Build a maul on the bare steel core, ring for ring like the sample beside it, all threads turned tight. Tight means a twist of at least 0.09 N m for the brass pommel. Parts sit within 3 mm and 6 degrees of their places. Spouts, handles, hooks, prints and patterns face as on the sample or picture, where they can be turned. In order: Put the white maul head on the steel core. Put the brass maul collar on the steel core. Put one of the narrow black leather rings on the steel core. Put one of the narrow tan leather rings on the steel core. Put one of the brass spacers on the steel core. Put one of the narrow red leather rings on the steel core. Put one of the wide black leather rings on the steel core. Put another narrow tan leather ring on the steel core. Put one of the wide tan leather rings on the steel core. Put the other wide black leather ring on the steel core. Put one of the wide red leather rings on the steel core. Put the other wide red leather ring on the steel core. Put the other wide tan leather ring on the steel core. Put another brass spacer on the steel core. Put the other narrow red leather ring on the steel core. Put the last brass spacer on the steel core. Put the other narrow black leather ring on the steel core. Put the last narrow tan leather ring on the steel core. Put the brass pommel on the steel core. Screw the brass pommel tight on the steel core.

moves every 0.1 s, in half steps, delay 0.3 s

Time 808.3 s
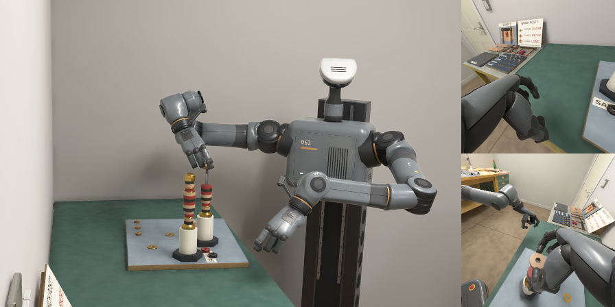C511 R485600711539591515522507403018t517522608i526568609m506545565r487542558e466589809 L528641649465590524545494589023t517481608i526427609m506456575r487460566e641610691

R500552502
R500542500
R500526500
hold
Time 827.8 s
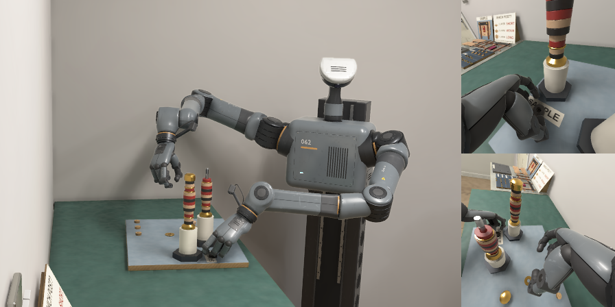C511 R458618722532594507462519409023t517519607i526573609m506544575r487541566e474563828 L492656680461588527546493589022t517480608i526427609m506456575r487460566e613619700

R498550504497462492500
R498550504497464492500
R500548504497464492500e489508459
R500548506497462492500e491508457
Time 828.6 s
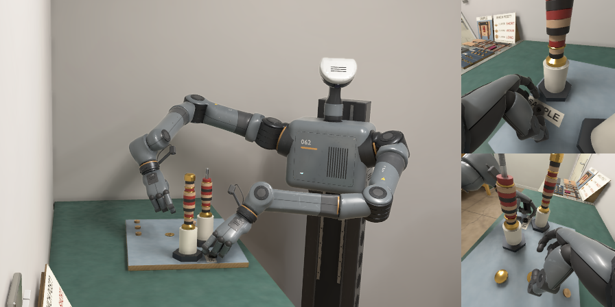C511 R457640725537590522519515403023t517519607i526573609m506544575r487541566e469568813 L492656680461588527546493589022t517480608i526427609m506456575r487460566e613620700

R497554510495466492500
R499552508496472494500
R500532504498484496500
R500512502
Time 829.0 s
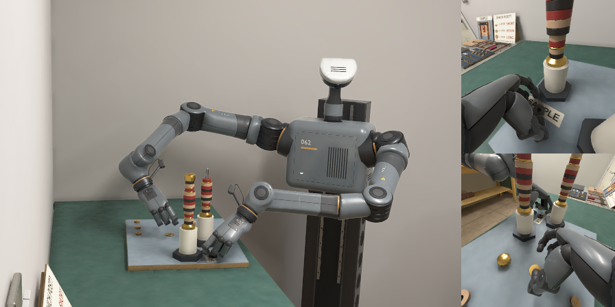C511 R456653727537588529547508412023t517519607i526573609m506544575r487541566e467575803 L492656680461588527546493589022t517480608i526427609m506456575r487460566e613620700

hold
hold
hold
hold
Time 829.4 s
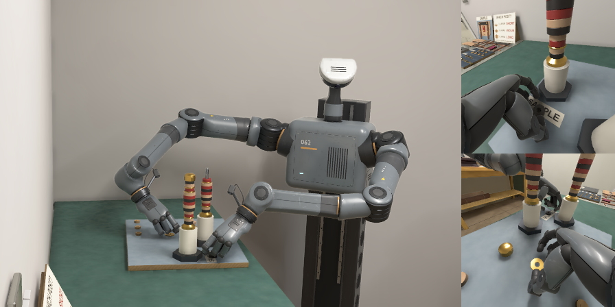C511 R456656728537588530552507415023t517519607i526573609m506544575r487541566e466578800 L492656680461588527546493589022t517480608i526427609m506456575r487460566e613620700

R500512500t500505500i499495500
R500522500
R500518500
Ri499495500
R502502500t500501500
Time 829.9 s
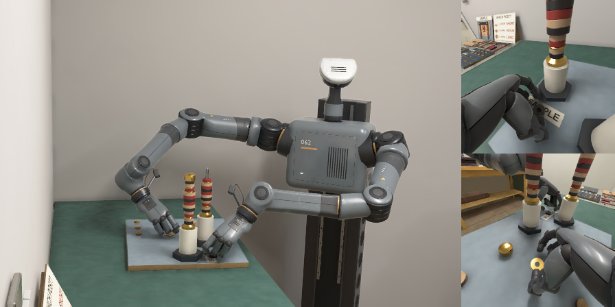C511 R456658728537588530551508415018t517522607i526569609m506544575r487541566e466579799 L492656680461588527546493589022t517480608i526427609m506456575r487460566e613620700

Rt500501500i499495500
Rt500503500i499495500
Rt500501500i500498499
Rt501504499i500496498m500500498r500500498
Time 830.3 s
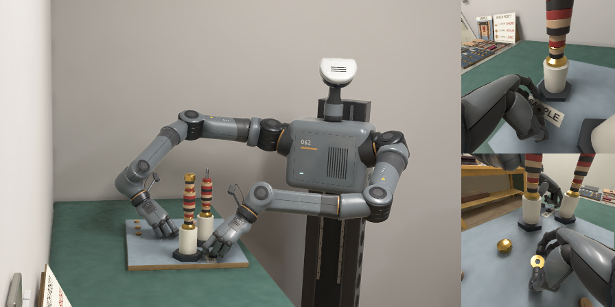C511 R456659728537588530551507415013t517524607i526565609m506544575r487541566e466579799 L492656680461588527546493589022t517480608i526427609m506456575r487460566e613620700

R500498500t501507497i500493496m500500497r500500497
R502484500500498500500
R504464496t501507498m500500497r500500497e502480504
R509438491500496500500t500504499i499494498m500500497r500500497e504472506
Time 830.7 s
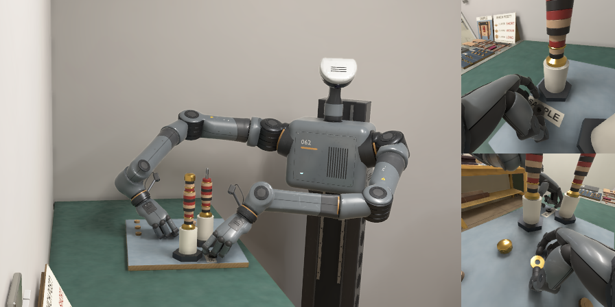C511 R456659728537588530551508415013t517525608i526565609m506544573r487541565e466579799 L492656680461588527546493589022t517480608i526427609m506456575r487460566e613620700

R513418483500496500500t500503499m500500497e504470506
R522410478500494500500i500495498m500500497r500500497e504470502
R526406474500494500500m500500497
R528406472500494498500m500500497r500501498
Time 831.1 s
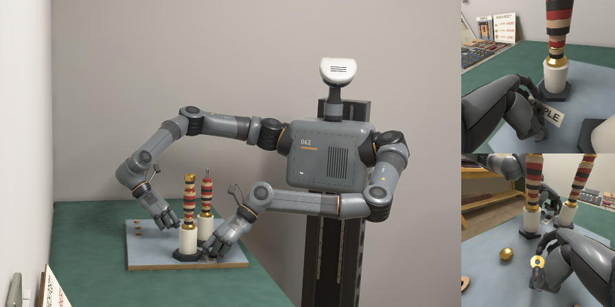C511 R458644725536588531554507416013t517525608i526565610m506544569r487541561e467574800 L492656680461588527546493589022t517480608i526427609m506456575r487460566e613620700

R528406472500492498500
R528406472498492498500r500501499
R528404472498494498500
R530406472500492500500e510474479
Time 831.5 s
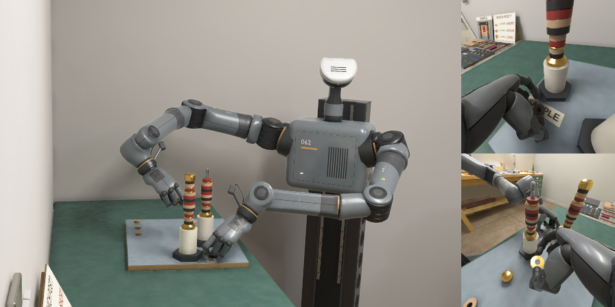C511 R463626720535588532558507419013t517525608i526565610m506544566r487541559e468569800 L492656680461588527546493589022t517480608i526427609m506456575r487460566e613620700

R534408473500492500500e510474475
R546414475500492500500e510474479
R558426480502490500500e511476485
R563450487502490500500
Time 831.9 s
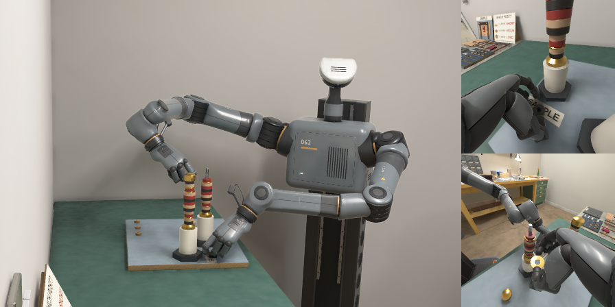C511 R470605714533588533562506422013t517525608i526565610m506544566r487542558e470563796 L492656680461588527546493589022t517480608i526427609m506456575r487460566e613620700

R559476492502492500500
R538504497
R518520499500498500500
R506518500
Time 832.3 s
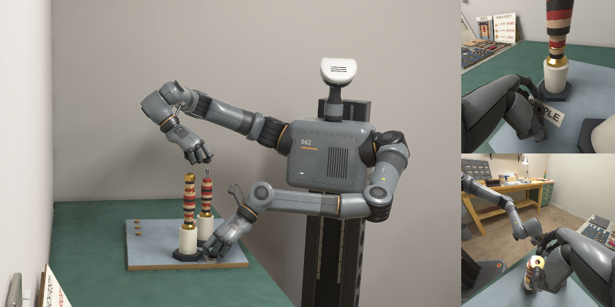C511 R483594711530588537568507427013t517525608i526565610m506544566r487542558e471560793 L492656680461588527546493589022t517480608i526427609m506456575r487460566e613620700

hold
hold
hold
R500502500504500506500
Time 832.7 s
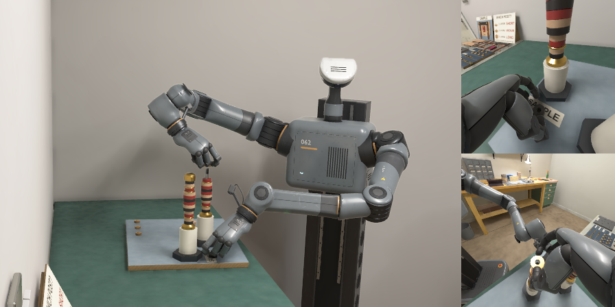C511 R485597710530588537568508427013t517525608i526565610m506544566r487542558e471560794 L492656680461588527546493589022t517480608i526427609m506456575r487460566e613620700

R500506500505500512500
R502510498503500510500
R502516498
R502524500
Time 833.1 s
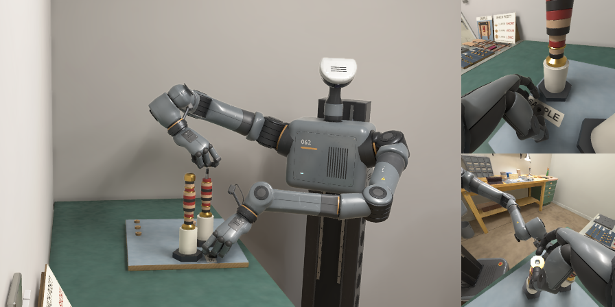C511 R485598711526588539568512427013t517525608i526565610m506544566r487542558e471560793 L492656680461588527546493589022t517480608i526427609m506456575r487460566e613620700

R500528502
R500528500
R500524500
R502518500t501504498
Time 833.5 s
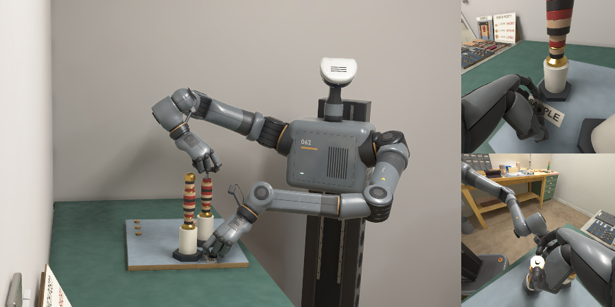C511 R485602710525589539567514427013t517525608i526565610m506544566r487542558e471561793 L492656680461588527546493589022t517480608i526427609m506456575r487460566e613620700

hold
hold
R500498502
hold
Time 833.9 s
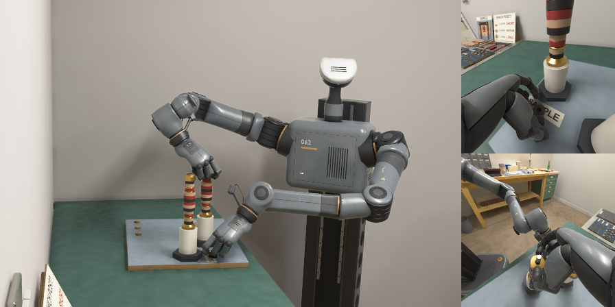C511 R485606710524589539567514427013t517525608i526565609m506544566r487542558e470562794 L492656680461588527546493589022t517480608i526427609m506456575r487460566e613620700

R500498500
Rt501503498 Li500501500
R500500500t501502499i500498499 L500508500t500495500i500505500
Rt500499500i500501500 L500520500
L500522500i500505500
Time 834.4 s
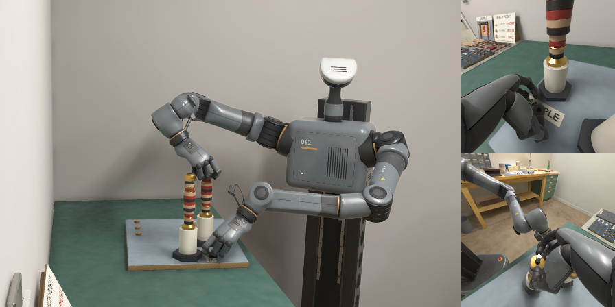C511 R485606710524589539567514427013t517525608i526565609m506544566r487542558e470562794 L492656680461588527546493589022t517480608i526427609m506456575r487460566e613620700

Rt500498500i500502500 L500512500t500498500i500505500
R492492493500498500500t500495500i501506500m500500503r500499502e505492488 Li500505500
R481482485t500495500i501507500m500500506r500499505 Lt500498500i500505500
R461484485498496500500m500500506r500499506 Lt500502500i500501499
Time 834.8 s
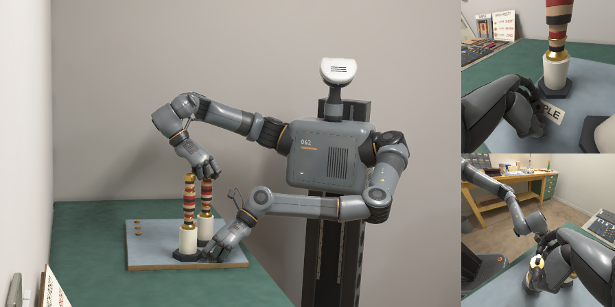C511 R485606710524589539568514428015t517524608i526566609m506544566r487542558e470562794 L492659680461588527546493588014t517475608i526434609m506456575r487460566e613621701

R440494495498494500500m500500505r500499505 Lt500499499i500503498m500500499r500500499
R428512519496492498500t500500499m500500503r500500504 Lt500495498i499505497m500500497r500500497
R428532545496488498500m500500502 Lt501493498i500506497
R443548566496486498500m500500502 Lm500500497r500500497
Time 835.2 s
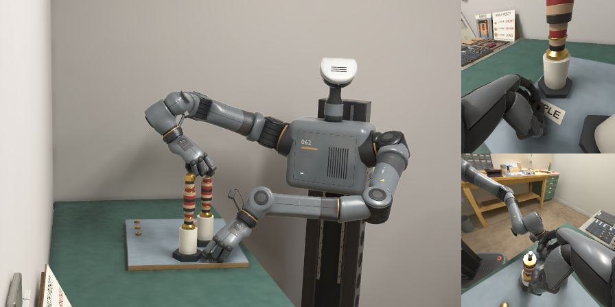C511 R475603709523589539570512430022t517519608i526573609m506544573r487540565e471562788 L492659680461588527546493589013t517476607i526436608m506456574r487460566e613621701

R466558576498482498500e489510545 Lt501493498i500508497m500500497r500500497
R488564581500480498500 Lt500496499i499506498m500500497
R502570580502480498500 Lt500499500i500504499m500500497r500500497
R510574577504478498500 Lm500500497r500500497
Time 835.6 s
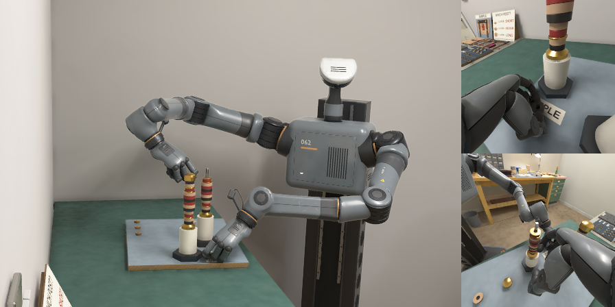C511 R464615723521590539578509438022t517520607i526573609m506544575r487541566e469565795 L492659680461588527546493589011t517473607i526436609m506456570r487460562e613621701

R516576573502478498500 Lm500500497r500499498
R520576574502478498500
R522574574502478498500
R522574574502480498500 Li500505498r500499499
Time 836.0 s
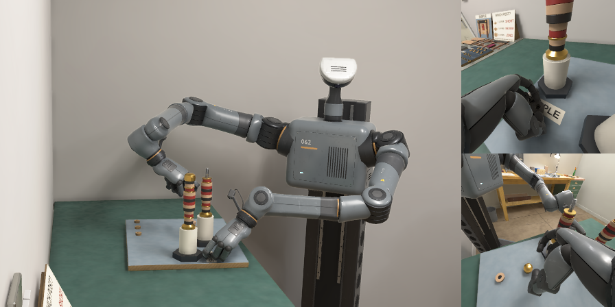C511 R467631740515589544587509452022t517520607i526573609m506544575r487541566e468568806 L492659680461588527546493588011t517473607i526436609m506456566r487459559e613621701

R521576572500480498500
R516572559500482498500
R511564541500486498500e500506502
R506544521500492500500 Lr500500501
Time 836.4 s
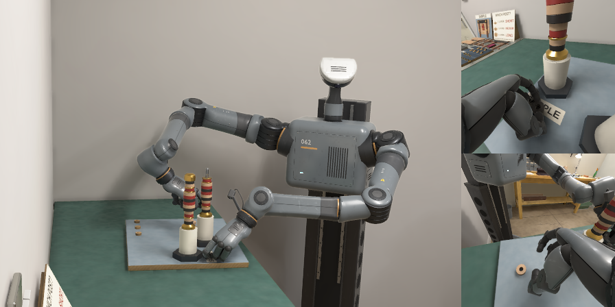C511 R471646754509588546593508465022t517520607i526573609m506544575r487541566e468570814 L492659680461588527546493589011t517473607i526436609m506456566r487458558e613621701

R502518504
Lt501498499i500506498
Lm500500499r500500499
R500498500i500499499 Lt500498499
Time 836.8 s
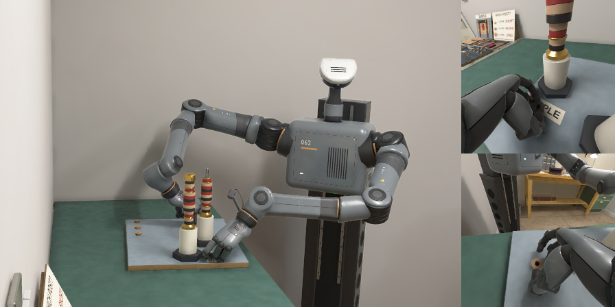C511 R472656760506588547595508471022t517520607i526573609m506544575r487541566e468571814 L492659680461588527546493589011t517473607i526436609m506456566r487458559e613621701

R500506500t500505500i499495499 Lt500499499i500505498
R500520500
R500522500i499495500 Lm500500501r500500501
R500512500i499496500
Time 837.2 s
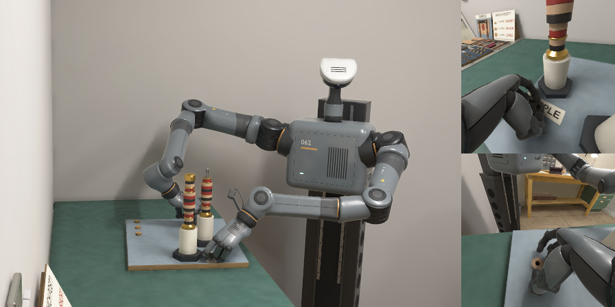C511 R472656760506588547595508471021t517520607i526571609m506544575r487541566e468571814 L492659680461588527546493589011t517473607i526436609m506456565r487458558e613621701

Rt500501500i499496500
Rt500502500i499495500
Rt500503500
Rt500501500i500499500
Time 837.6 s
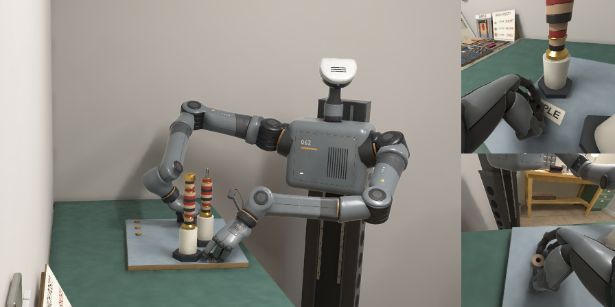C511 R472659760506588547595508471013t517525607i526566609m506544575r487541566e468572813 L492659680461588527546493589011t517473607i526436609m506456566r487458559e613621701

Rt501504499i500497498m500500498r500500498
Rt501506498i500494497m500500497r500500497
R502490498t501506498
R502470494500504500500m500500497r500500497
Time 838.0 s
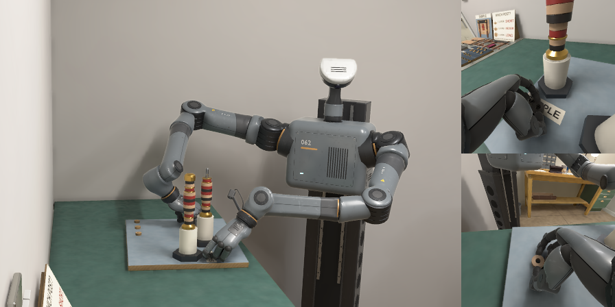C511 R472659760506588547595508471011t517526607i526564609m506544574r487541566e468572813 L492659680461588527546493589011t517473607i526436609m506456566r487458559e613621701

R503444482500508500500t501502500i500496499m500500497r500500497
R507422466500512498500m500500497
R510410451500516498500m500500497r500500497
R510408443502518500500t500503499m500500497
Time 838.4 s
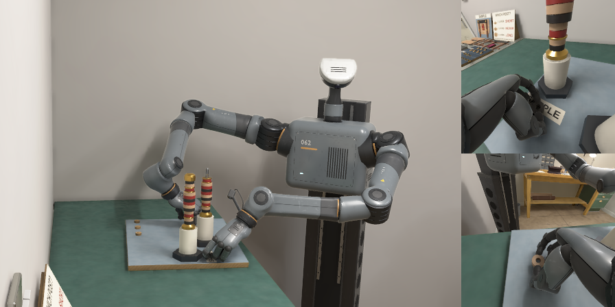C511 R473653758508588546594508468011t517527607i526564609m506544571r487541562e468571815 L492659680461588527546493589011t517473607i526436609m506456566r487458559e613621701

R511408441500520500500m500500497r500501498
R512408443500520498500
R510406447500520498500m500501498r500501499e503480482
R508404448498518500500i500495498
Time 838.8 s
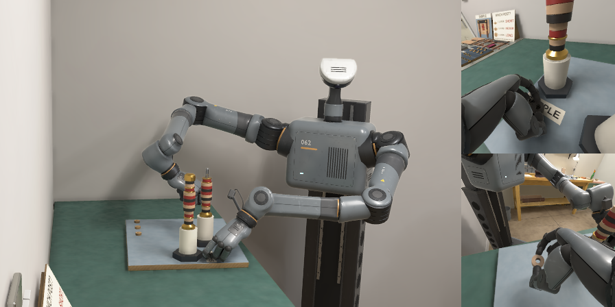C511 R475633747514588545590508456011t517527608i526564609m506544567r487541559e469567814 L492659680461588527546493589011t517473607i526436609m506456566r487458559e613621701

R510402449498518500500t501502499r500501499
R512404449500520498500
R515412439500520498500
R522424427500518500500t501503499
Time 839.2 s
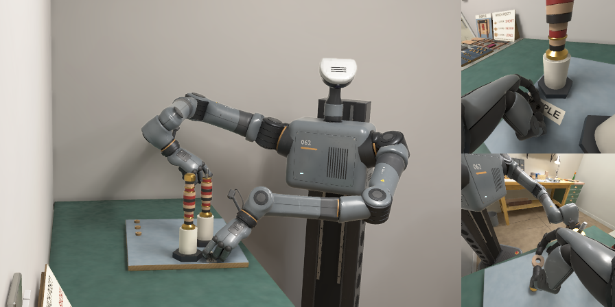C511 R477611735521589541582507444011t517527608i526564609m506545565r487542558e469563810 L492659680461588527546493589011t517473607i526436609m506456566r487458559e613621701

R528446422502518502500
R530472420502518500500t501504498i500494497e508486444
R523498438500514500500m500500499r500500499
R513520467500508500500t501505498i500493497
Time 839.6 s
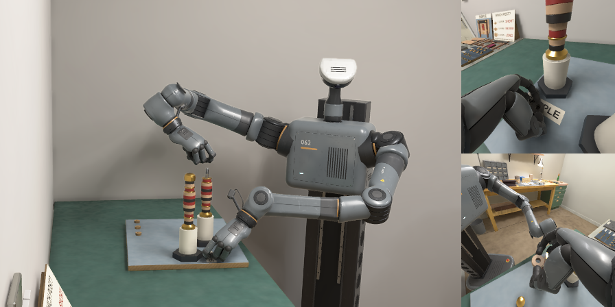C511 R482595720527588539573507433011t517527608i526564609m506545565r486543558e470561800 L492659680461588527546493589011t517473607i526436609m506456566r487458559e613621701

R503524488500504500500t501506498i500492497
R500512498t501503499i500494498m500500499r500500499
R500502500t501502499i500496498r500500501
Rm500500501
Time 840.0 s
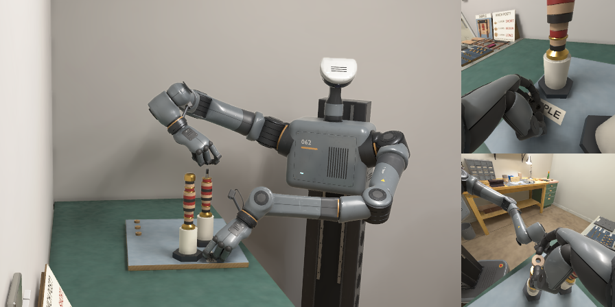C511 R485597711530588538569508428011t517527607i525564609m506545564r486543557e471560794 L492659680461588527546493589011t517473607i526436609m506456566r487458559e613621701

hold
R500502500t500502499
R500506500
R500512500
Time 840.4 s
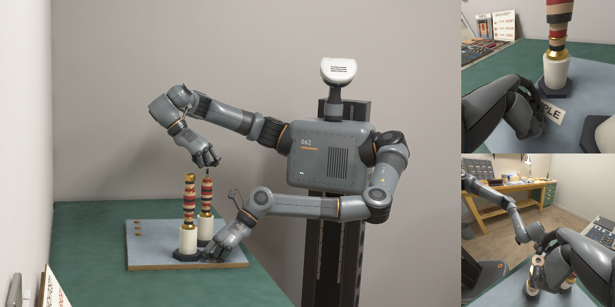C511 R485597711530588537568507427011t517527608i526564609m506545565r486543558e471560794 L492659680461588527546493589011t517473607i526436609m506456566r487458559e613621701

R500516500
R500520500
R500524500
R500526500
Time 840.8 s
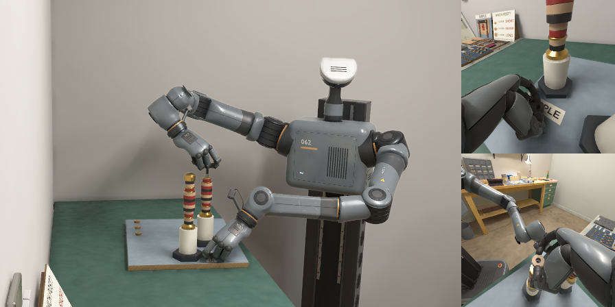C511 R485599710530588537568507428011t517527608i526564609m506545565r486543558e471561794 L492659680461588527546493589011t517473607i526436609m506456566r487458559e613621701

R500524500
R500518502
hold
hold
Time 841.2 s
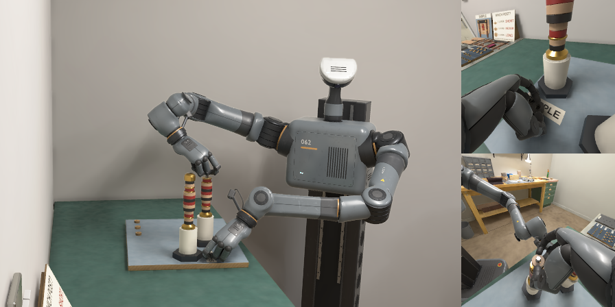C511 R485605710530588537569507428011t517527608i526564609m506545565r486543558e470563794 L492659680461588527546493589011t517473607i526436609m506456566r487458559e613621701

Rm500500501r500499501
R502500498t501501500i500498499
Rt500499500i500501500m500500499r500501500 L500498500
R500500500m500500499r500501499 L500484502
R498496500t500498500i500502500 L502464504500502502500e505484488
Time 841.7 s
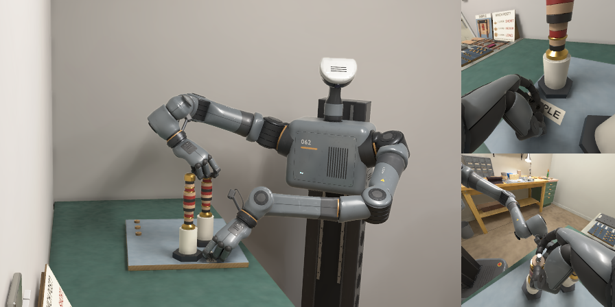C511 R485606710530588537568507427011t517527608i526564609m506545566r487542559e470563794 L492659680461588527546493589011t517473607i526436609m506456566r487458559e613621701

R491488491498498502500t500498500i500502500 L503440512500506502500e507474483
R481478483496496502500t500496500i500503500 L502422522500510500500
R467474483492490501500t500493501i501508500m500499504r500498504 L502412530500514500500
R453478490488484503500t501495500m500500506r500499505 L501408536500516500500
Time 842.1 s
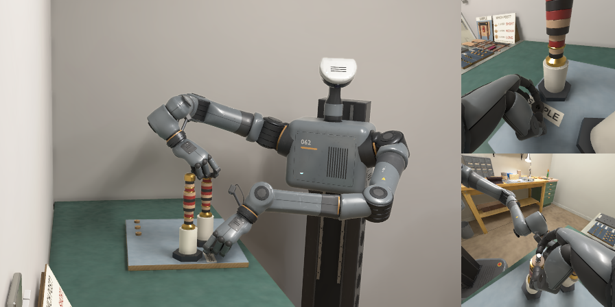C511 R484605710529588537569507428014t517525608i526567609m506545565r486543558e470563793 L493652681461588528548493588011t517473607i526436609m506456566r487458559e614618699

R443492508484480505500m500500506r500499505e503498490 L497406538500518500500
R442506526479476506500m500500506r500499505 L495406538500518500500t501499500i500505497
R447520540479474506500r500499504 L493406536500516500500e485450489
R454534549481474507500m500500503r500499503 L491404533500516500500
